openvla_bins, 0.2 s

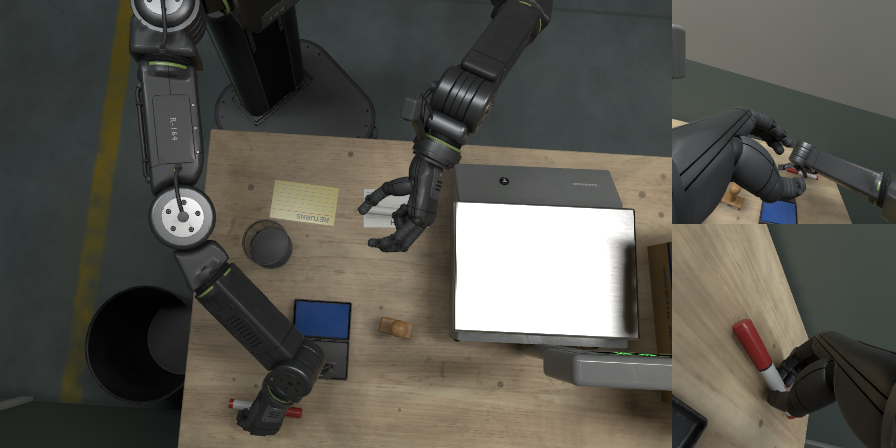R -142 336 998, -47 8 88, -13 98 -16, 13, tips 13 27 104, 17 53 105, 3 52 105, -10 47 102, -23 49 92. L 49 2 740, -79 42 44, -33 -91 27, 36, tips 12 -15 104, 20 -63 105, 6 -63 105, -9 -34 56, -18 -33 50. Camera 1052, 0 -16 -99

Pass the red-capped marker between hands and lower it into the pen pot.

128 128 128 128 128 128 0 128 131 126 128 125 127 128 127 127 128 128 128 128 128 128 128 128 128 128 128 128 114 128 128 128 128 128 128 128 128 128 128 128 128 128 128 128
